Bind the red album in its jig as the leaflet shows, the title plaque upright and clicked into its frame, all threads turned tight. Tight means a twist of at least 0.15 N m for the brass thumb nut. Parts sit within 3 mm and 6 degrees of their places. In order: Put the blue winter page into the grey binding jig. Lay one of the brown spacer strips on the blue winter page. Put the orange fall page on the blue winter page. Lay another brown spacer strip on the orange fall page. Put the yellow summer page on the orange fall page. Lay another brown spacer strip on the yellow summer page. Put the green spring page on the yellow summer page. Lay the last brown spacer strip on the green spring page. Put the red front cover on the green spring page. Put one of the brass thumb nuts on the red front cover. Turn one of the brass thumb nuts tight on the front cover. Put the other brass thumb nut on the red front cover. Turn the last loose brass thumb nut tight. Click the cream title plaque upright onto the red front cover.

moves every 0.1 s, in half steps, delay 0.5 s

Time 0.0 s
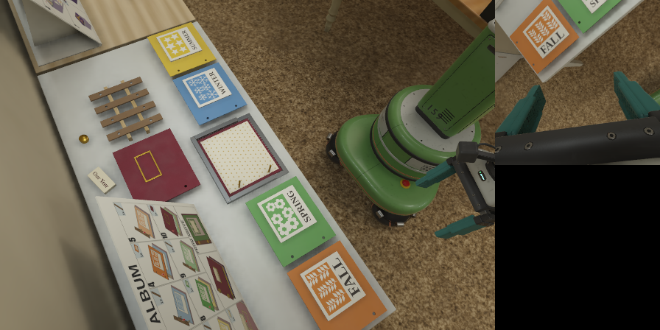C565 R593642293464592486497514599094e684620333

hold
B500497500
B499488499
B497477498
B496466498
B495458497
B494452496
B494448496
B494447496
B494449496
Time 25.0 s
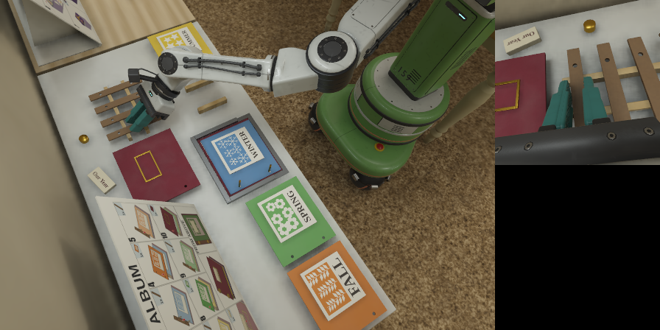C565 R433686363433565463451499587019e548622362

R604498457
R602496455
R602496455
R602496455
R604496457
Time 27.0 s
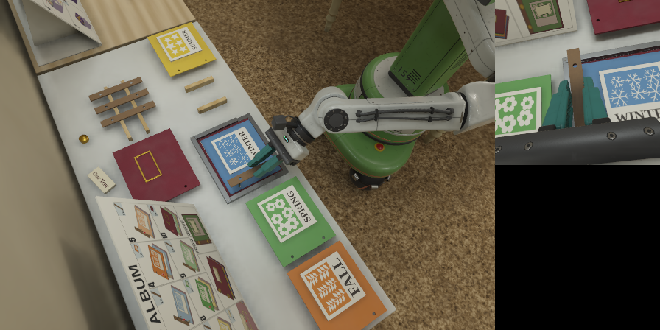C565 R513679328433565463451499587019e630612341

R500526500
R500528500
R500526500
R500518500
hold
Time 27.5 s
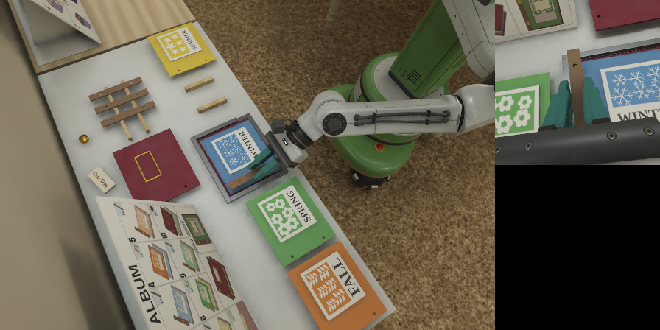C565 R513682327433565463451499587019e629614341

hold
hold
R501498502500500500510
R501498502500500500508
hold
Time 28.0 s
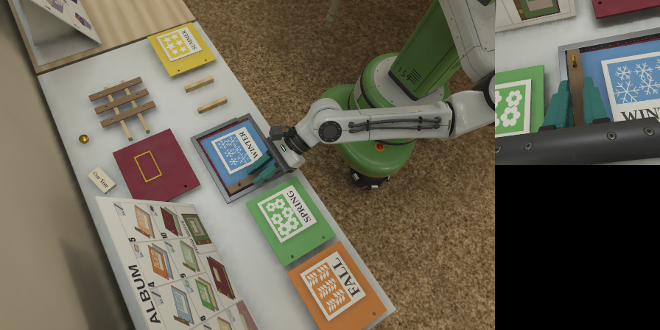C565 R513689327433565463451499587019e629619342

R500500500
hold
hold
hold
hold
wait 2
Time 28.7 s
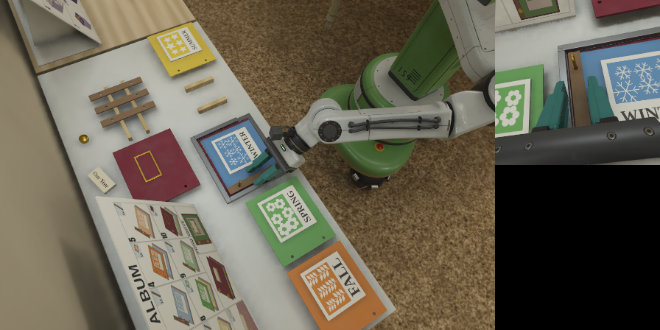C565 R513689327433565463451499587029e629619342

R509464504
R519432507501500502485e531458498
R537438498506494513500
R548466487511490524500
R556488478513486532500
R556498476513486534500
R557502474515486533500
R557502474515486533500
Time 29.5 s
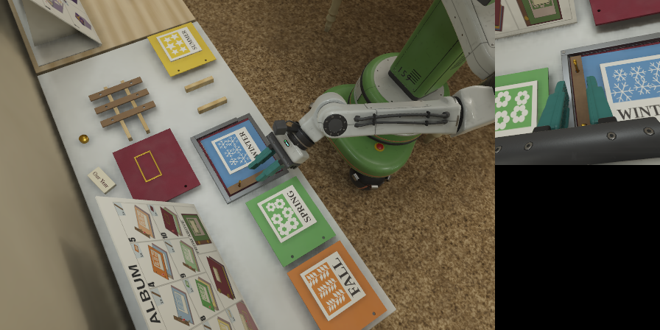C565 R515682328433564463451499587027e632615341

R557502474515486533500
R559502471515486531500
R559502467515486531500
R558504463517486533500
R559506459521486530500
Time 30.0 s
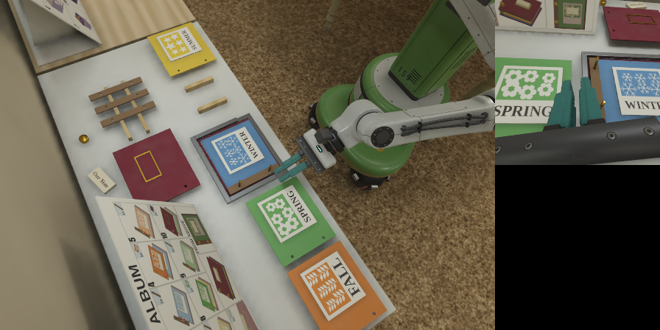C565 R529678323422550462445475579012e654623353

R560504454523486529500
R558506449524486527500
R559508442526488526500
R557510437529490523500e492454471
R556510433531490521500e484448463
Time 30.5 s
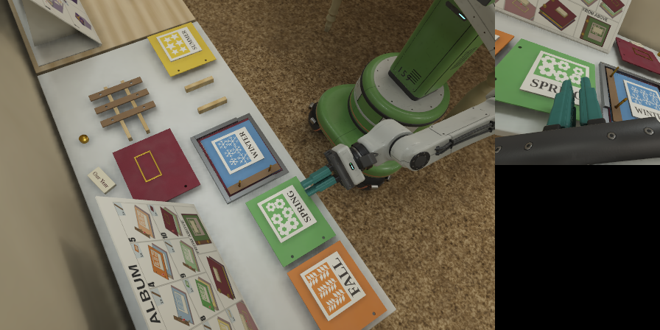C565 R544679315415531457447447566012e667630366

R553510429530490519500e474452459
R553512427532492518500e468458459
R552512425532492518500e465470462
R554512425532492518500e461480465
R555512427534492518500e457488466
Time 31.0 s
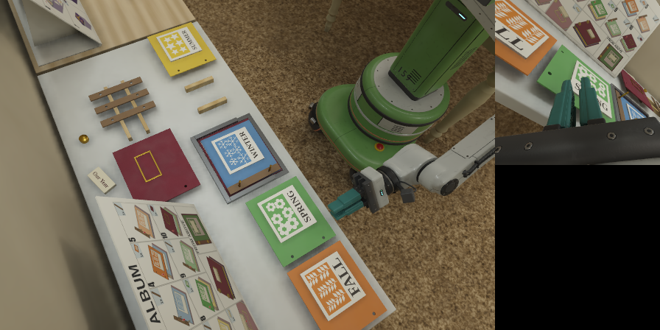C565 R560681300414521453456422544012e669623365

R553512427534492518500e462506475
R548510433530492517500e469518486
R542510443525492516500e473526491
R526506466517494508500e484518494
R507502488
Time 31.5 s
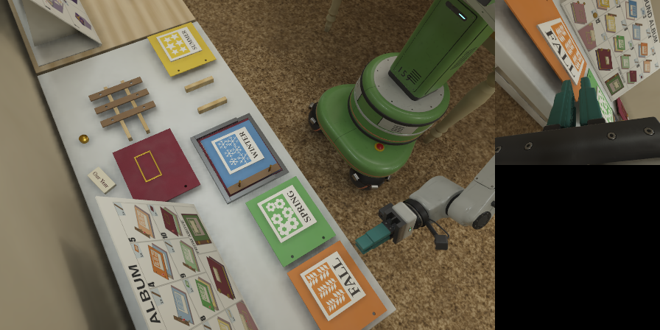C565 R574684281414520453469406516012e661613355

R499500498500498500500
R500500500
R498502499
R481512491499500502500
R464522481499498504500
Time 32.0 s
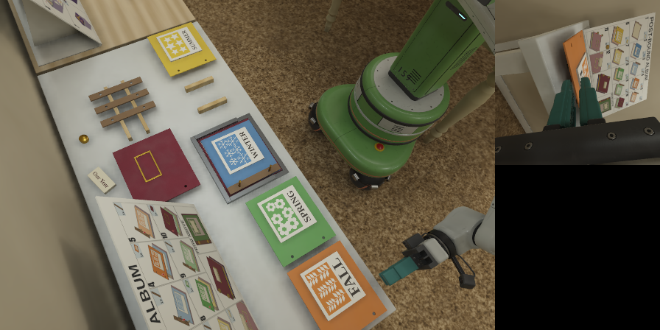C565 R586687265414521453482402490012e652617351

R462516481497498505500
R473504485496500507500
R482498488494500510500
R485498492493500512500
R488496493493500512500
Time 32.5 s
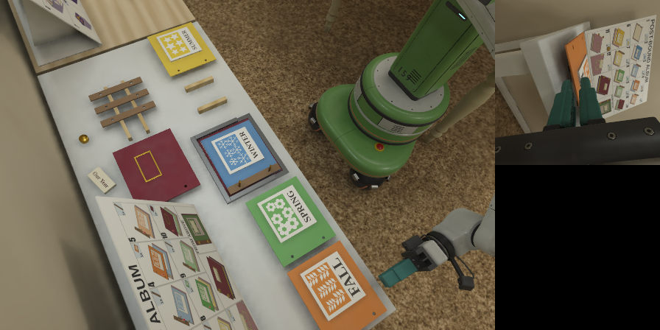C565 R584688264414520452483402490012e651619350

R491498496493498512500
R495498497
hold
R500498500
R501500502500500500488
